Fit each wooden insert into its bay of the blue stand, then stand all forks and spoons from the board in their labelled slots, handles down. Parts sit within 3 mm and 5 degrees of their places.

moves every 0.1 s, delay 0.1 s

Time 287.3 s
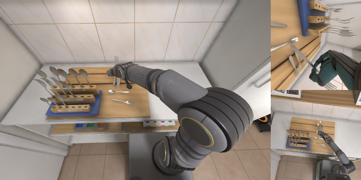C553 R471612366514562577401513508000t515530591i516546593m506537555e534549273 E498553

R460478456521487507500e493503458
R463480459520485508500e496504465
R466481461519484508500e498504471
R468482464519483509500e500503478
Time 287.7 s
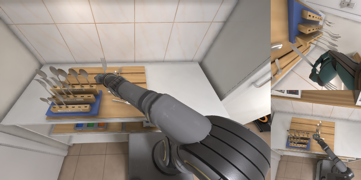C553 R458604353499543590400505497000t515530591i516546593m506537555e531549259 E498553

R470483466519483509500e501503485
R472485469518483509500
R473486470518482509500
R474488472517482508500
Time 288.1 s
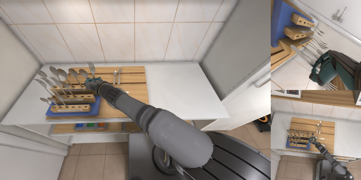C553 R448598343479523595402498479000t515530591i516546593m506537555e531550253 E498553

R475490474517481508500
R475492477517481508500
R475494479517481508500
R474497483518482507500
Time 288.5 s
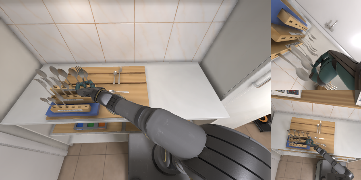C553 R439595335460504591409496460000t515530591i516546593m506537555e531550256 E498553

R473501486518482507500
R474508492518485506500
R478515498516487506500
R485520503512492504500
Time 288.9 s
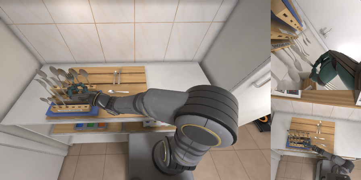C553 R430595330444484582417499444000t515530591i516546593m506537555e532549274 E498553

R492522505
R497517504
hold
hold
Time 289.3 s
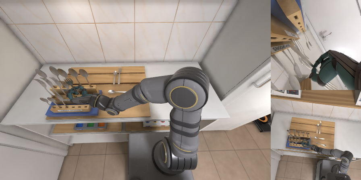C553 R427601330441476577421501439000t515530591i516546593m506537555e531554293 E498553

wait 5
R501499501
hold
R502499501
hold
hold
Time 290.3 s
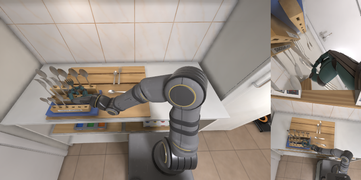C553 R427601331441476577421502439000t515530591i516546593m506537555e531555295 E498553

hold
R499499503497506499500
R497500505494512497500
R495500505492516496500
R495501505490518495500
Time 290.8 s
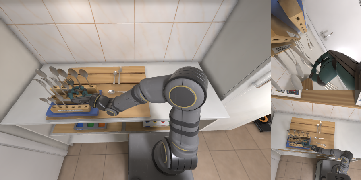C553 R427601332444478580418501443000t515530591i516546593m506537555e531555294 E498553

R495501506490519495500
R495501506489519495500
R494501507489519495500
R494500507489519494500
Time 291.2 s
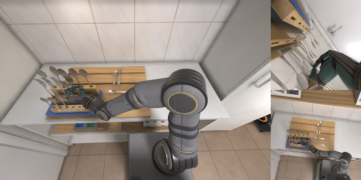C553 R426602334460489591408501460000t515530591i516546593m506537555e528553290 E498553

R494500507489519494500
R495502506490518495500
R497504504492514496500
R499506503
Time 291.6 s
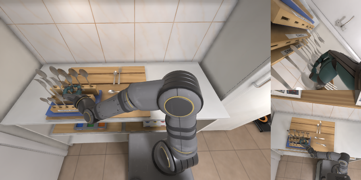C553 R424603336479501598402503479000t515530591i516546593m506537555e524554289 E498553

R501507502
R501507501e497504509
R501506501
hold
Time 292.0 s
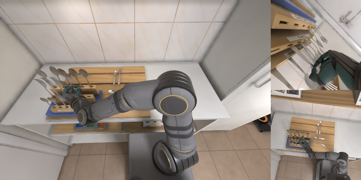C553 R424605337486506599401504486000t515530591i516546593m506537555e522555291 E498553

hold
hold
Ri501495497
hold
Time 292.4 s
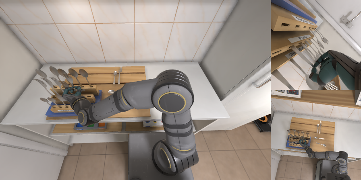C553 R424606337486506599401504486000t515530591i516546593m506537555e522556292 E498553

R501501500
R501511500
R501521501501500500500
R501527501502500500500
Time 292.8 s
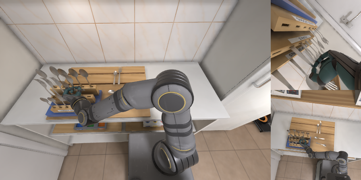C553 R424607337486506599401504486000t515530591i517546593m506537555e522556293 E498553

R501526501503500501500
R501520500
R501514500
R501508500499500500500
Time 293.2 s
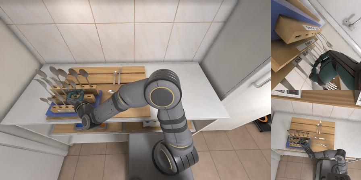C553 R424614337486503599401504486000t515530591i517546593m506537555e518560298 E498553

R501504501498500500500
hold
hold
hold
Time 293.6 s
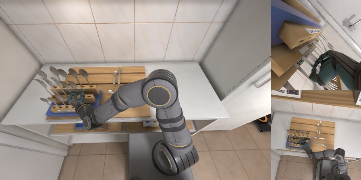C553 R426610333486504599401504486000t515530591i517546593m506537555e519554295 E498553

hold
hold
R502501501
hold
hold
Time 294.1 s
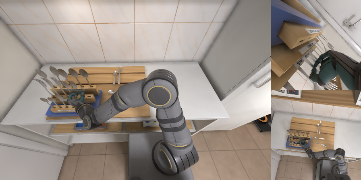C553 R424616337486504599401504486000t515530591i517546593m506537555e517561299 E498553

R502501502
hold
hold
hold
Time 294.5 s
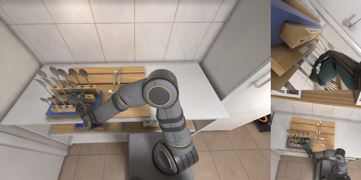C553 R424616337486504599401504486000t515530591i517546593m506537555e517561299 E498553

hold
hold
R501500501
hold
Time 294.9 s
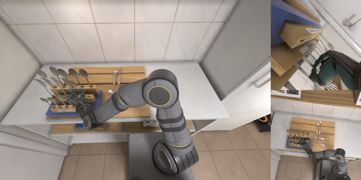C553 R424616337486504599401504486000t515530591i517546593m506537555e517561299 E498553

hold
hold
hold
hold
hold
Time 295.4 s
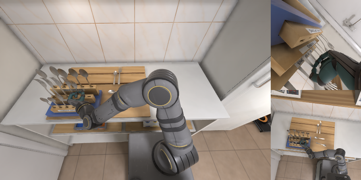C553 R424616337486505599401504486000t515530591i517546593m506537555e517560298 E498553

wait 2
Rt501502499i500497498
Rt500501500i500499500
Rt500499500i500501500
Rt500498500i500502500
Rt500497500i500503500
Rt500496500i500505500m500500501
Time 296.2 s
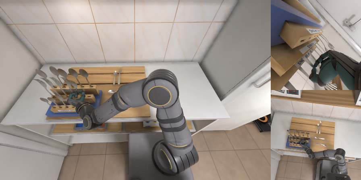C553 R424617337486505599401504486001t515528591i516547593m506537555e517560298 E498553

Rt500496500i499506499m500500504
Rt500498500m500500505
Rm499500505
Ri499501500
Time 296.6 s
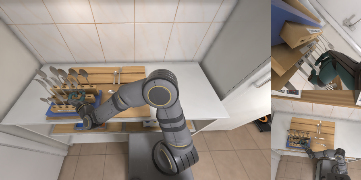C553 R424616337486505599401504486007t515525591i516553592m506537559e517560298 E498553

Rm500500502
hold
Rt500501500m500500501
R501499500
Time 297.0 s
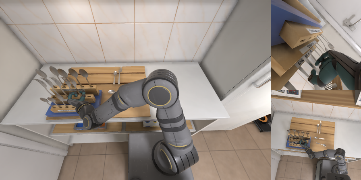C553 R424616337486505599401504486008t515525591i515554592m505536562e517560298 E498553

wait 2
R501500498
R502500494
R502500486
R505500482499500500500
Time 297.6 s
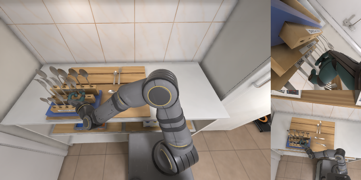C553 R424617336486505599401504486007t515526591i515554592m505536562e517560298 E498553

R518499488494501500500
R533499501488503501500
R548499519481504501500
R555501534477505501500
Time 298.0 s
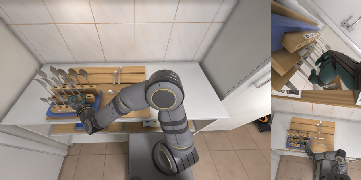C553 R428617333486509599401503486007t515526591i515554592m505536562e520557294 E498553

R555503548475505500500
R551505557474505499500
R545507563473505498500
R540508566472505498500
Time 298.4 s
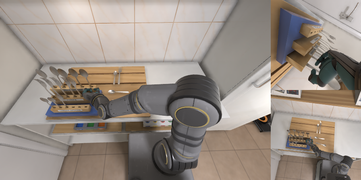C553 R443618345490533594400499490007t515526591i515554592m505536562e531550282 E498553

R534510567472504498500
R529511566473503498500
R523512563473502498500
R518514558473501497500
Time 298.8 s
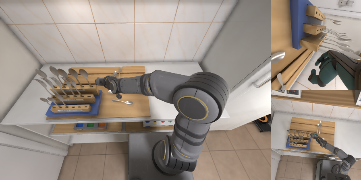C553 R454621364495559581400499495007t515526591i515554592m505536562e535552287 E498553

R513516553473501497500e488522543
R510517547473500497500e483526542
R507518541473500498500
R506518535473500498500
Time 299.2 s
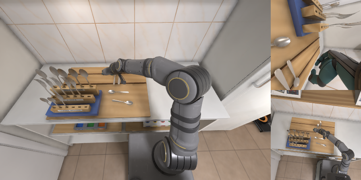C553 R461620377498579561400501497007t515526591i515554592m505536562e535551297 E498553

R505519530473501498500
R504520526473501498500
R503522521474501498500
R503523516474501498500
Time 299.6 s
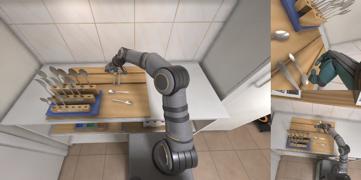C553 R460633390500593536400502496007t515526591i515554592m505536562e528569314 E498553

R503523511476501498500
R502523507479501498500
R502523504486501499500
R501522501
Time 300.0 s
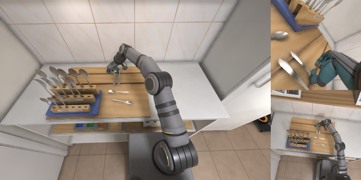C553 R461640393503599510400503497007t515526591i515554592m505536562e522586324 E498553

R501516500
hold
hold
hold
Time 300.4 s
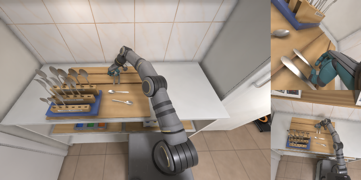C553 R461646393503600503400503497007t515526591i515554592m505536562e520592326 E498553

hold
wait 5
R501503498t500504500i501495500
R502505496
R502505496i500495500
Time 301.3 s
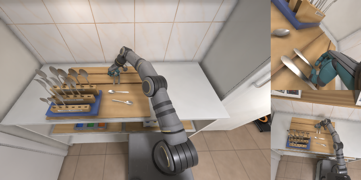C553 R461647393503600503400503497004t515527591i515551592m505536562e520592326 E498553

Rt500503500i500494500
Ri500495500
Rt500503499i501494499
Rt500500498i500498498
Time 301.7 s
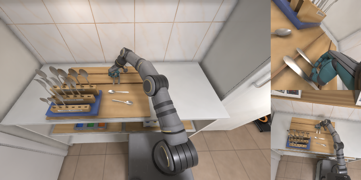C553 R461648393503600503400503497000t515530591i515546593m505536562e521591326 E498553

Rt501502498i501497497m500500498
Rm500500497
R501500500t501504499i501496499
Rt500504499m500500497
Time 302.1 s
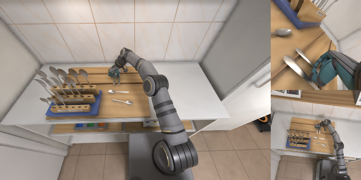C553 R461648392503600503400503497000t515530590i516545591m505536560e521591326 E498553

Ri500497499
Rm500500497
R501497500
R501493500
R501485500502499501500
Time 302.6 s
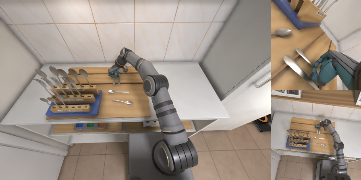C553 R461648393503600503400503497000t515530590i516545592m505537556e521591326 E498553

R500479499505498502500
R498475496510497506500
R497474492515495509500
R495476487519493511500i501496498m500501499
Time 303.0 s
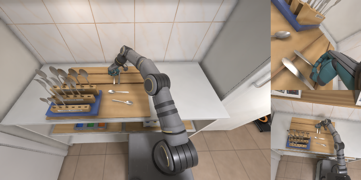C553 R461643392501600507400501496000t515531590i516545592m505536556e523587324 E498553

R494479483521492512500
R493481478521492512500
R492483474521492512500
R492484468522492511500
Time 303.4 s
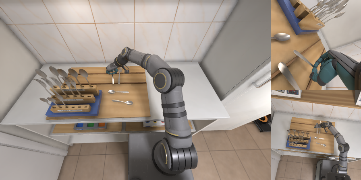C553 R458636389488595527401491487000t515531590i516545592m505537555e531574319 E498553

R493485462522492510500
R493484455523493509500
R493484449524493507500
R493483442525494504500
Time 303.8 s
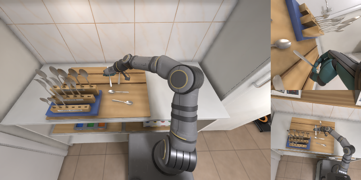C553 R455631379474584547404484476000t515531590i516545592m505537555e542566312 E498553

R492482437525494502500
R491480432525496501500
R489478429525496500500
R487477428525497500500e518495484
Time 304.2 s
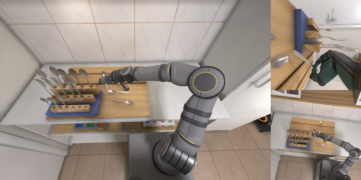C553 R453625361468569565406488467000t515531590i516545592m505537555e555564306 E498553

R484477429525497500500e506491485
R479478432525497501500e494491490
R474479436525497503500
R469480442525496505500
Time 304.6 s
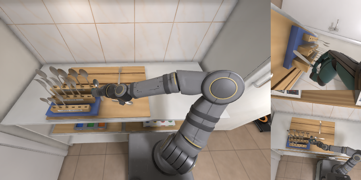C553 R450611337466549580407497463000t515531590i516545592m505537555e560555297 E498553

R466482450524494507500
R463484460523493509500
R462486468522491511500e457500509
R461489476521490513500e457507516
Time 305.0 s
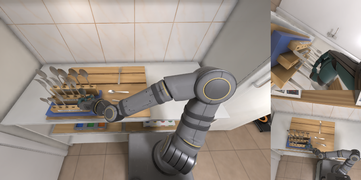C553 R438612324460525588409502458000t515531590i516545592m505537555e548558301 E498553

R462491483520489513500e459514522
R463495489519488513500e462521526
R466498494519488513500e466525528
R473502498518488512500e472527527
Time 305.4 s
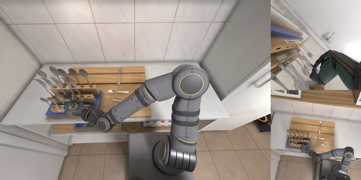C553 R425608318449500586414501449000t515531590i516545592m505537555e536561306 E498553

R480505500516490510500e478525523
R488511502512493506500e484522519
R494514504
R498513504
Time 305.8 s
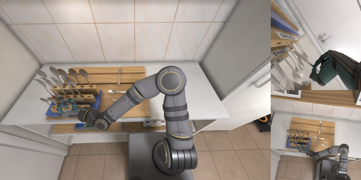C553 R417608317441479578420501440000t515531590i516545592m505537555e528569314 E498553

hold
hold
hold
hold
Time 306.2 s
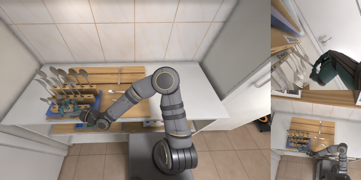C553 R416611318440476576421502439000t515531590i516545592m505537555e526572316 E498553

R500499501497506500500
R499499503494511500500
R497499503492516500500
R497500504491519499500
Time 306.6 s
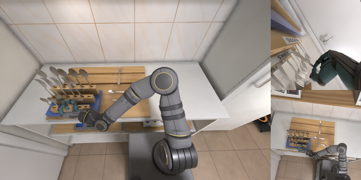C553 R416611318445479581417500444000t515531590i516545592m505537555e525572316 E498553

R496501504491520499500
R497501504491520499500e478506496
R496501504491520499500e478508497
R496501504490519499500t501503499
